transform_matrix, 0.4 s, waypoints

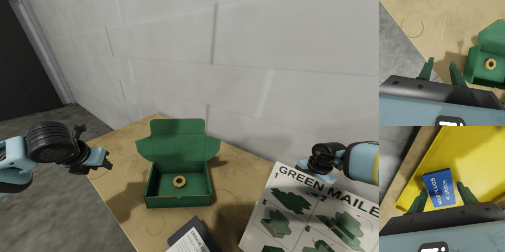R 560 -504 796, 0 0 -100, -96 -26 0, 72. L 530 313 962, 45 3 -89, 4 -100 -1, 40. Base. Camera 206 0 1327, 86 0 -52, 0 -100 0
right matrix: 0.263 -0.965 0.001 0.560 -0.965 -0.263 0.003 -0.504 -0.002 -0.001 -1.000 0.796; gripper: 0.072
left matrix: 0.890 0.045 0.453 0.530 0.036 -0.999 0.028 0.313 0.454 -0.008 -0.891 0.962; gripper: 0.040
base: 0.000 0.000 0.000

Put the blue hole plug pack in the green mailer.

right matrix: 0.269 -0.963 0.004 0.560 -0.963 -0.269 0.009 -0.504 -0.007 -0.006 -1.000 0.795; gripper: 0.066
left matrix: 0.890 0.043 0.455 0.531 0.031 -0.999 0.033 0.313 0.456 -0.015 -0.890 0.962
